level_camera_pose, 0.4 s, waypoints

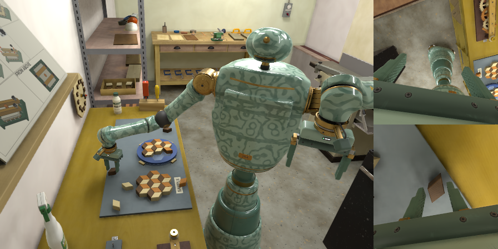R -350 890 1005, 0 100 0, -97 0 25, 43. L 347 433 514, 0 100 0, -93 0 37, 110. Base. Camera 935, 2 52 85, 100 -4 0
R413723501500600500403500525043 L587608378500600500407500537110 B500500500

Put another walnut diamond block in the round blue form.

R412723501499600500403499525021
